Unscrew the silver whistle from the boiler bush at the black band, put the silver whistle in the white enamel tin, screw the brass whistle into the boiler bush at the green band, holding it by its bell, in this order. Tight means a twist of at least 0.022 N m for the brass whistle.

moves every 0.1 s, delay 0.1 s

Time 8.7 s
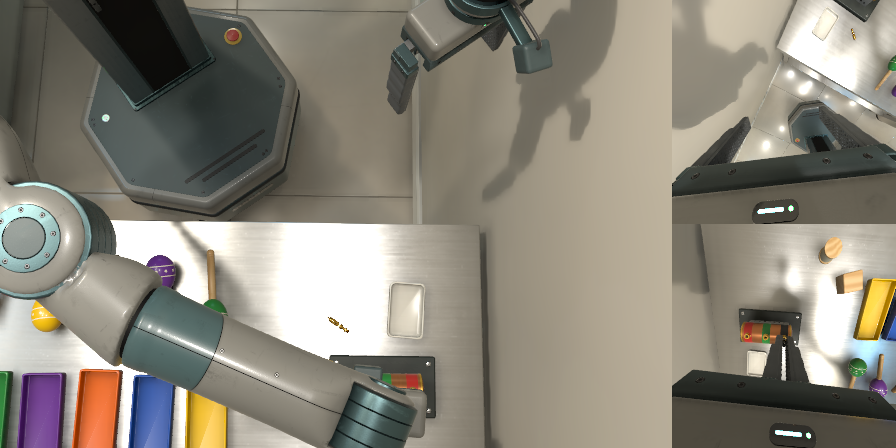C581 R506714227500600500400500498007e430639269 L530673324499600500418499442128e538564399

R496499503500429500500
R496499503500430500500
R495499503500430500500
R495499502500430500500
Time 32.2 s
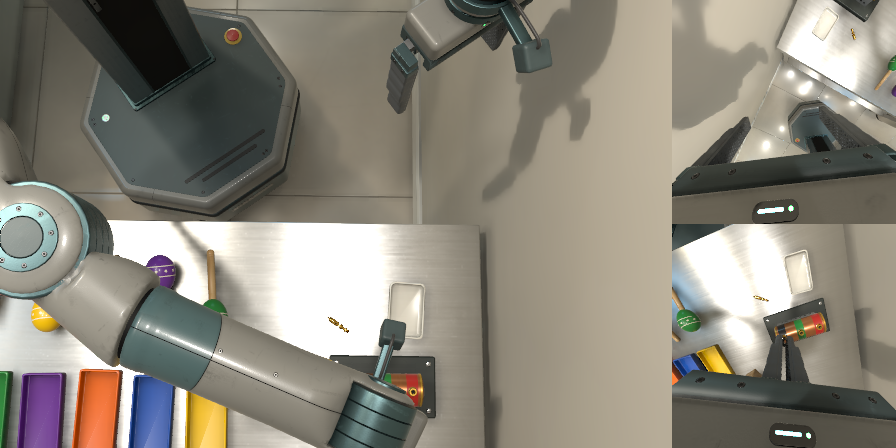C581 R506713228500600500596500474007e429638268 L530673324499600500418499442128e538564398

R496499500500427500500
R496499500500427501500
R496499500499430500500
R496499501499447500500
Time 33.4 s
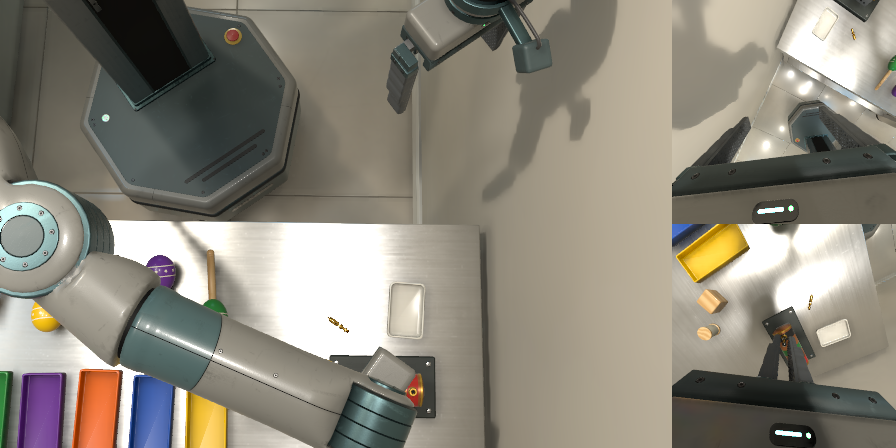C581 R506713228500600500566500575014e431638269 L530673324499600500418499442128e538564399

R497499501500566500500
R497499501500568500500
R497499502500569500500
R497499502500569500500
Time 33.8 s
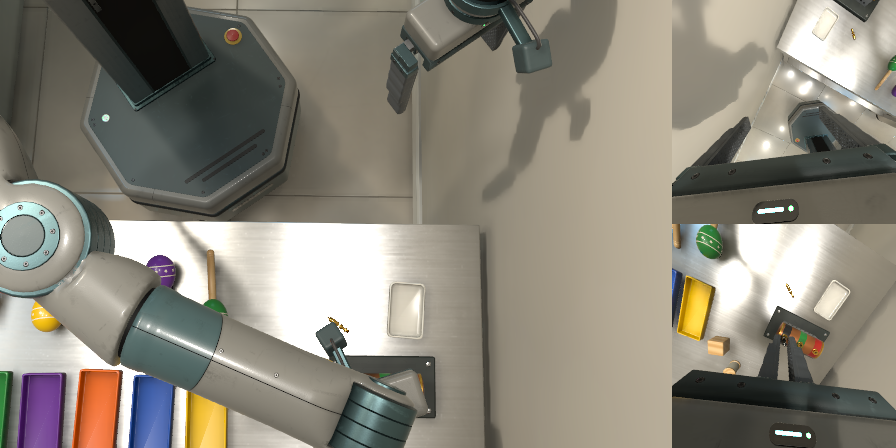C581 R505713228500600500599500511014e431638269 L529673324499600500418499442128e538564399

R497498502500569500500
R497498501500568500500
R497498502500568500500
R497499501500568500500
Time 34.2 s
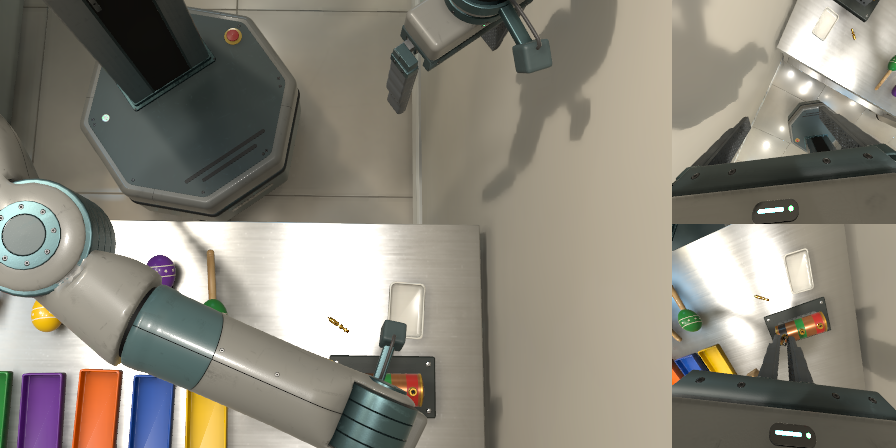C581 R505713228499600500578501438014e431638269 L529673324499600500418499442128e538564399

R497499501500569500500
R497499501500569500500
R497499502500569500500
R497499502500568500500
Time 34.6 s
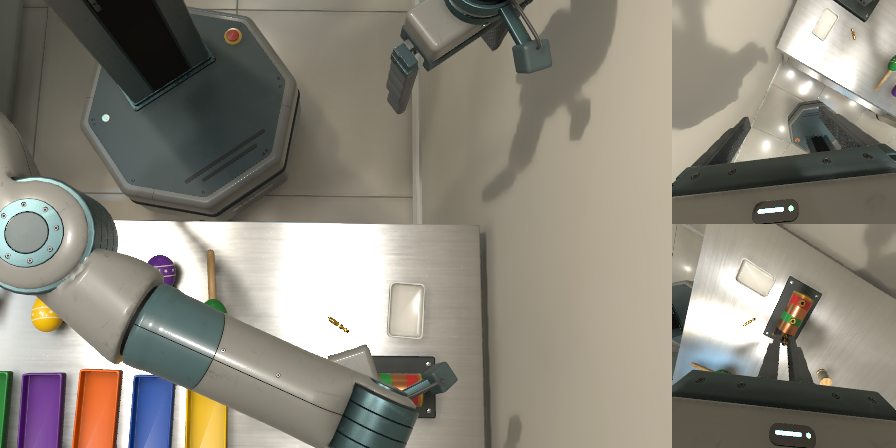C581 R505713228499600501512501401014e431638269 L529673324499600500418499442128e538564399

R497499502499568500500
R497499501499568500500
R497498501499569500500
R497498501500569499500
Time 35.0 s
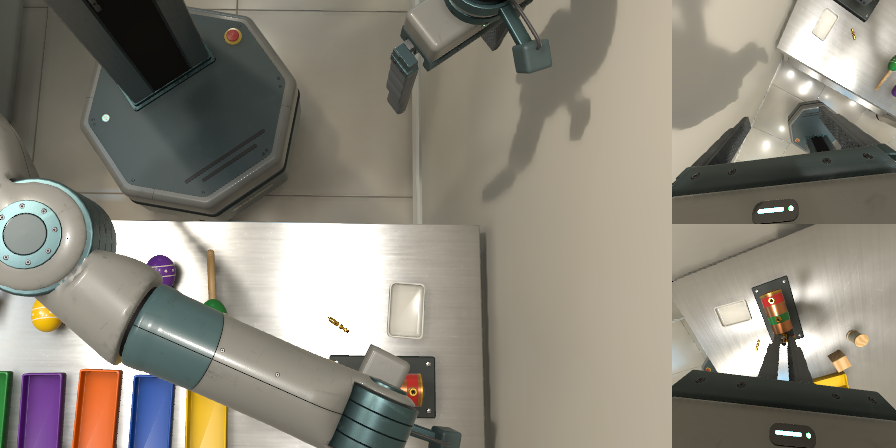C581 R505713228499600500439500421014e431638269 L529673324499600500418499442128e538564399

R497498502500569499500
R497499502500569500500
R498499502500568500500
R498499502500568500500
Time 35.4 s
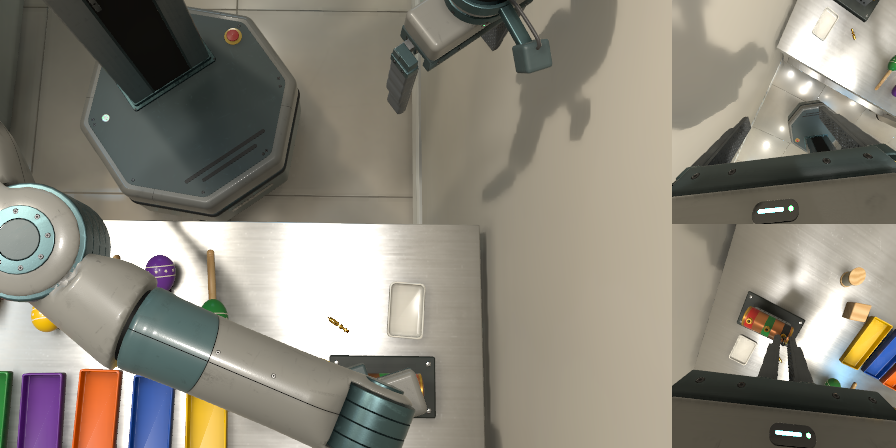C581 R505713228500600500401500488014e430638268 L529673324499600500418499442128e538564399

R498499502500568500500
R497499501500569500500
R497499501500569500500
R497499502500569500500
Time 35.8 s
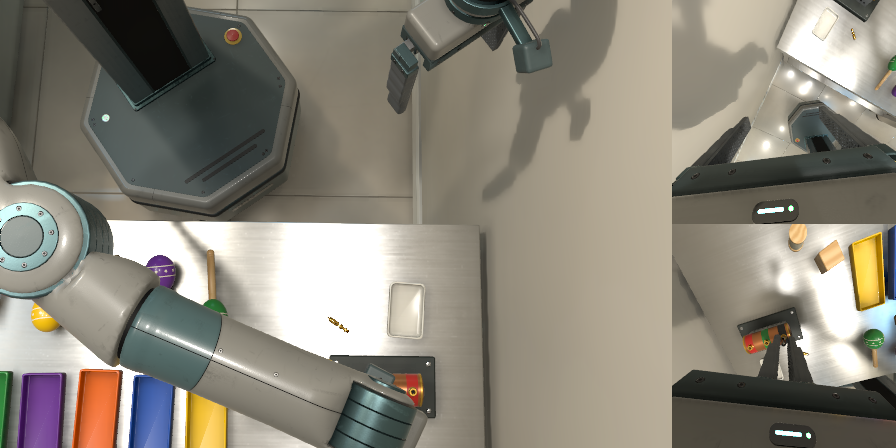C581 R506713228500600500421500561014e430638269 L530673324499600500418499442128e538564399

R497499502500568500500
R497498502500568500500
R497498501500565500500
R497498502500547500500
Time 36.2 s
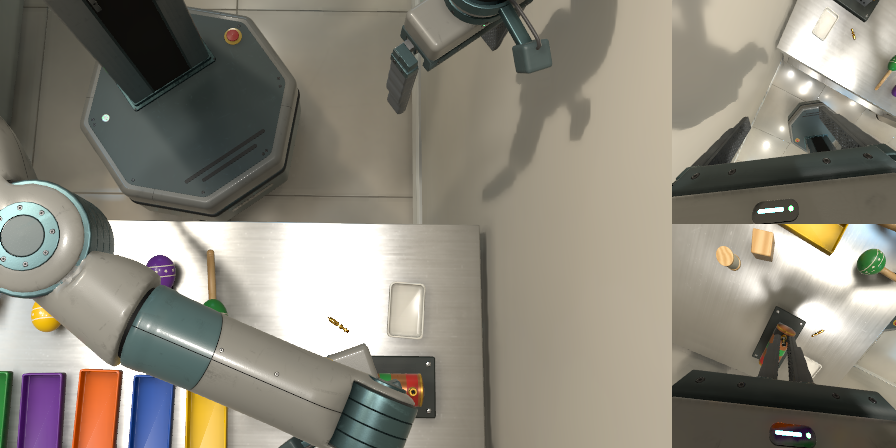C581 R506713228500600500486500599014e431638269 L529673324499600500418499442128e538564399

R497499502500526499500
hold
R496499501500502499486
hold
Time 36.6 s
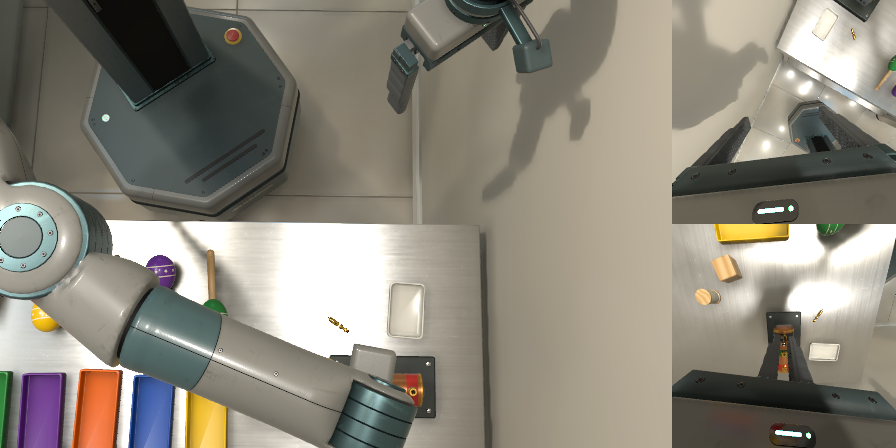C581 R506713228500600500518500598014e429638268 L530673324499600500418499442128e538564399

R497499501500500500500
hold
hold
hold
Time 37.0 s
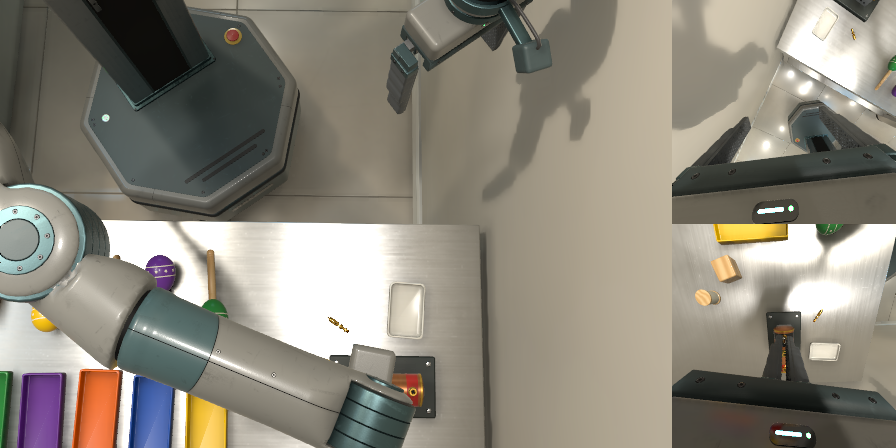C581 R505713228500600500518500598007e430638268 L530673324499600500418499442128e538564399

hold
hold
R497499501500479500500
R497499501500457500500
R497499501500440500500
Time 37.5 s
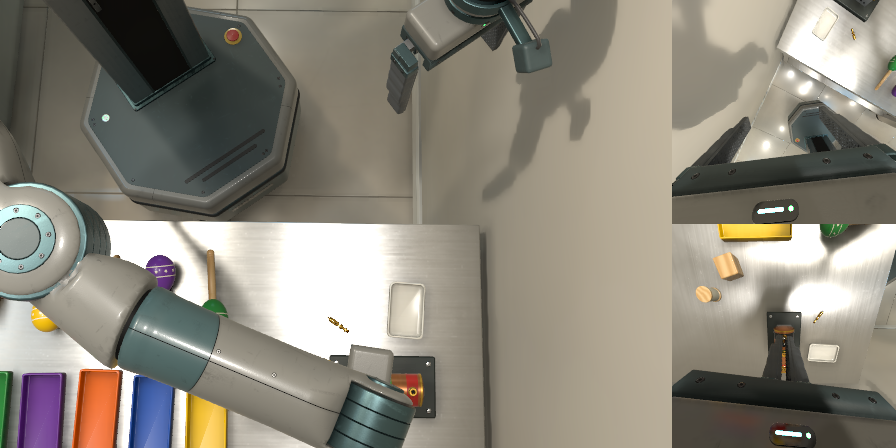C581 R505713228500600500500500600007e430638268 L530673324499600500418499442128e538564398

R497499502500434500500
R497498502500433500500
R497498502499432500500
R497498502499432500500
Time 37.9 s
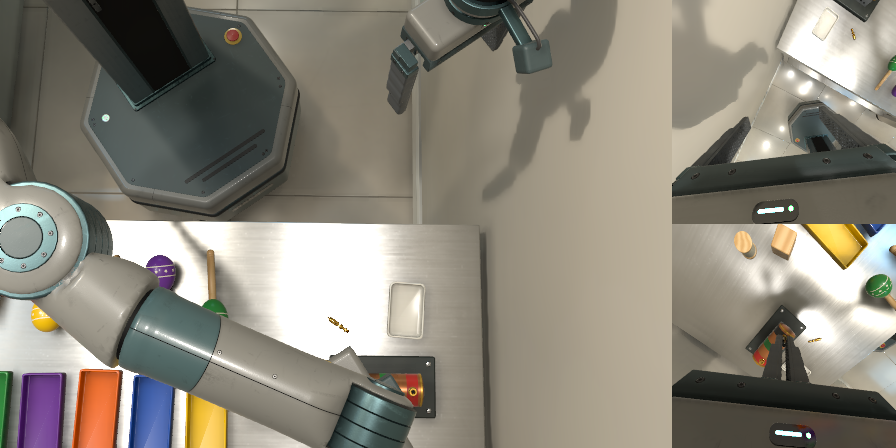C581 R506713228500600500431500573007e430638268 L530673324499600500418499442128e538564398

R497498502500432500500
R497498502500433500500
R497498502500433500500
R496498502500432500500
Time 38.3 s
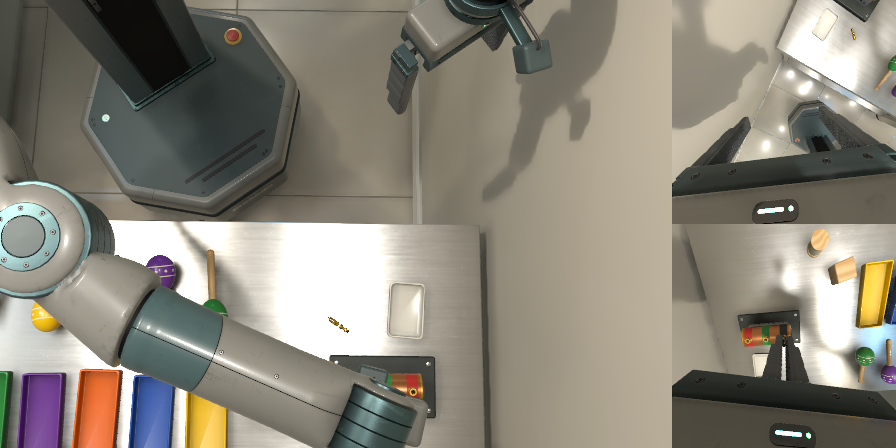C581 R506713227500600500401500514007e431638269 L530673324499600500418499442128e538564399

R496498502500432500500
R496498503500432500500
R496498503500432500500
R496498502500432500500
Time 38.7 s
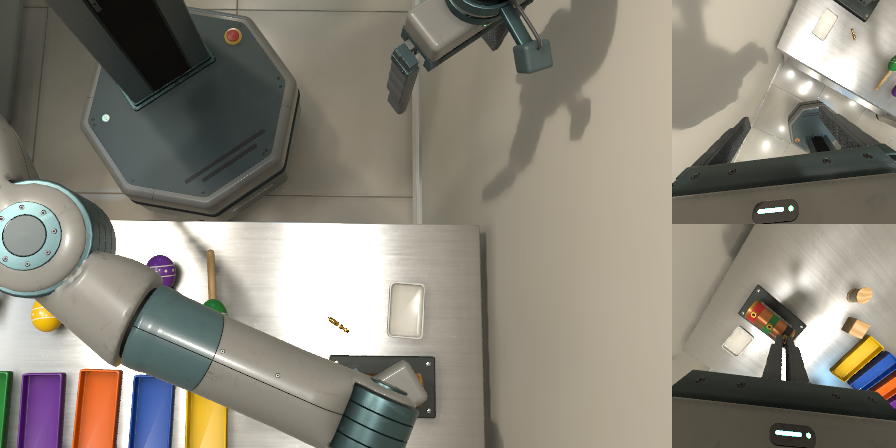C581 R506713228500600500426500433007e431638269 L530673324499600500418499442128e538564399

R496498502500435500500
R496496502500450500500
R496495502500468500500
R495495502500484500500
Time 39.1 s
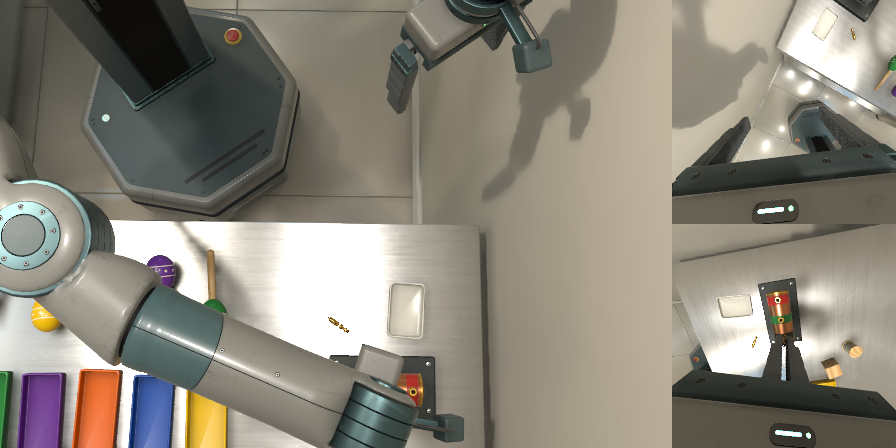C581 R506713228500600500475500403007e431638269 L529673324499600500418499442128e538564399

hold
hold
hold
hold
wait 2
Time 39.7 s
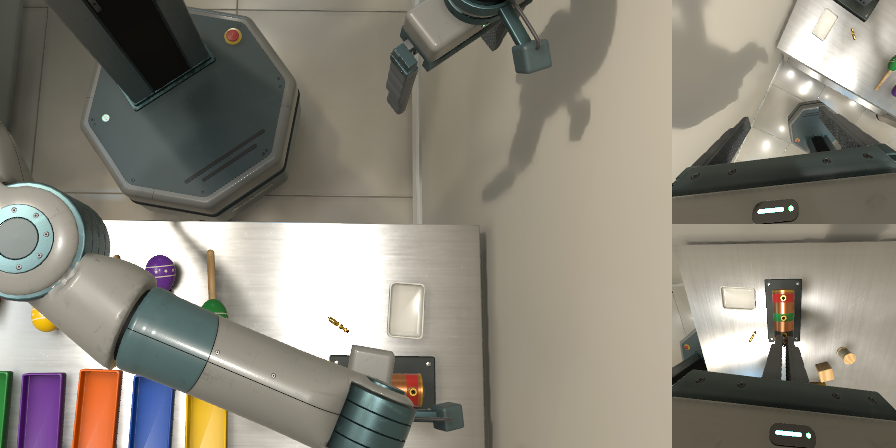C581 R505712228500600500484500401007e430637268 L530673324499600500418499442128e538564399

R496498503
R495497503
hold
hold
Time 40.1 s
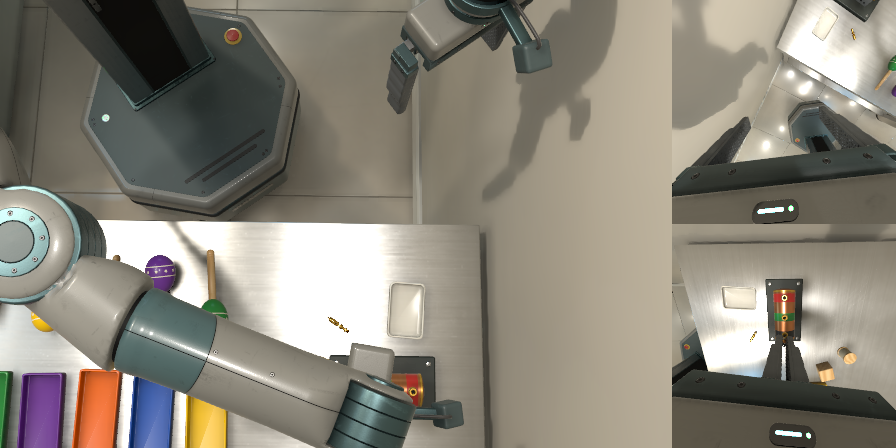C581 R505712228500600500484500401007e428637267 L529673324499600500418499442128e538564399

hold
hold
R498495502
R499492502500500499500
R501487505500500496500
